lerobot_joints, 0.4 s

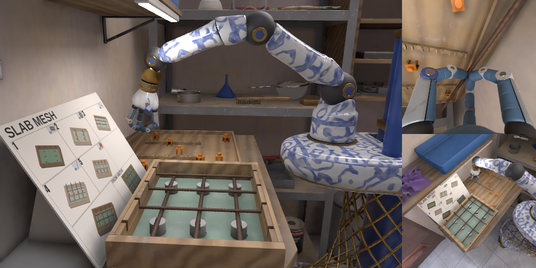R joints -20 53 -31 66 19 51 6, 715 8 116, 28 -14 -95, 93 -19 30, 3, tips 0 -13 132, 5 5 133, -5 5 133. Torso joints 527. Base. Camera 448 1049 390, 5 -96 -26, -100 -5 1
{"j1.pos": -20.1, "j2.pos": 52.7, "j3.pos": -30.6, "j4.pos": 65.8, "j5.pos": 19.2, "j6.pos": 50.7, "j7.pos": 5.8, "grip.pos": 2, "thumb_x.pos": 0.0, "thumb_y.pos": -12.8, "thumb_z.pos": 132.2, "index_x.pos": 5.3, "index_y.pos": 5.5, "index_z.pos": 132.5, "middle_x.pos": -5.5, "middle_y.pos": 5.4, "middle_z.pos": 132.8, "t1.pos": 527.0, "forward.pos": 0.0, "left.pos": 0.0, "turn_left.pos": 0.0}

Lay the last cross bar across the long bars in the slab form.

{"j1.pos": -25.4, "j2.pos": 43.7, "j3.pos": -33.3, "j4.pos": 81.0, "j5.pos": 18.7, "j6.pos": 45.6, "j7.pos": 4.0, "grip.pos": 8, "thumb_x.pos": 0.0, "thumb_y.pos": 5.2, "thumb_z.pos": 118.2, "index_x.pos": -15.8, "index_y.pos": -9.5, "index_z.pos": 108.5, "middle_x.pos": 15.6, "middle_y.pos": -9.6, "middle_z.pos": 108.8, "t1.pos": 526.6, "forward.pos": 0.0, "left.pos": 0.0, "turn_left.pos": 0.0}
